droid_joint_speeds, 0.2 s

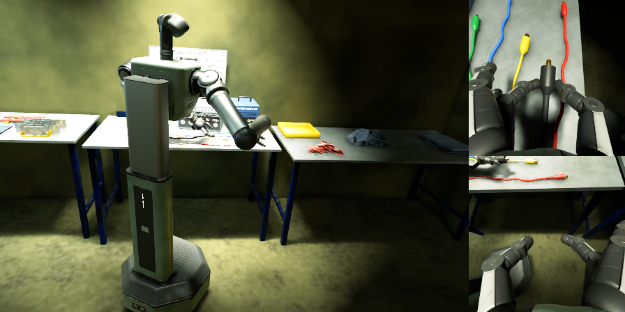R joints -51 45 38 132 -51 -8 139, 376 -345 1003, 60 41 -68, 57 -82 1, 43, tips 0 -31 144, 23 101 131, 0 30 146, -23 100 131. L joints 21 24 -32 93 -51 -32 123, 575 14 918, 40 -59 -70, -86 -51 -7, 18, tips 0 19 144, 23 -81 144, 0 -16 146, -23 -81 144. Torso joints 866. Base. Camera -1227 -900 1669, 85 34 -41, 40 -92 7

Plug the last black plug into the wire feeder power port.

[-0.01, -0.01, 0.01, 0.00, 0.00, 0.00, -0.01, 0.66, 0.000, 0.000, 0.000, 0.000, 0.000, 0.000, 0.000, 0.000, 0.000, 0.000, 0.000, 0.000, -0.13, 0.09, 0.15, 0.33, 0.03, -0.26, 0.33, 0.98, 0.000, 0.000, 0.000, 0.000, 0.019, 0.011, 0.000, 0.000, 0.000, 0.000, 0.019, 0.011, 0.001, 0.000, 0.000, 0.00]
